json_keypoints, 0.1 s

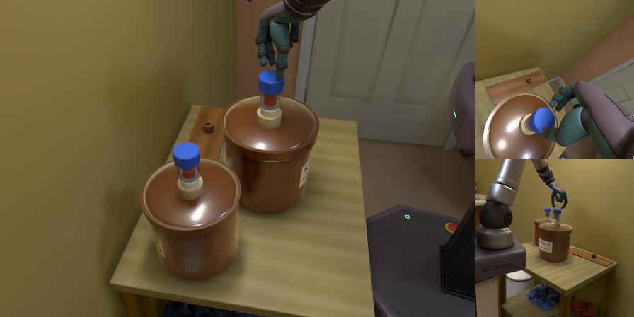R 526 245 325, -2 3 -100, 64 -77 -3, 36, tips 15 22 125, 24 73 125, 6 73 126, -10 40 66, -22 39 60. Base. Camera 370 867 670, 25 -69 -68, -94 -34 0
{"arm": {"points": [528.0, 241.4, 445.2, 508.0, 266.5, 326.2, 543.9, 223.7, 324.3], "thumb": [14.8, 21.7, 124.8], "index": [23.7, 72.5, 125.4], "middle": [6.1, 72.7, 125.6], "ring": [-10.0, 40.2, 65.8], "little": [-21.6, 39.3, 59.5]}, "base": [0.0, 0.0, 0.000]}

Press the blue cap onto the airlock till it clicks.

{"arm": {"points": [508.8, 233.3, 469.2, 475.5, 272.9, 350.3, 538.6, 197.6, 348.1], "thumb": [14.8, -0.4, 124.6], "index": [23.5, 94.4, 125.4], "middle": [6.1, 93.6, 125.6], "ring": [-9.9, 40.3, 65.1], "little": [-21.4, 39.3, 59.6]}, "base": [0.0, 0.1, 0.000]}
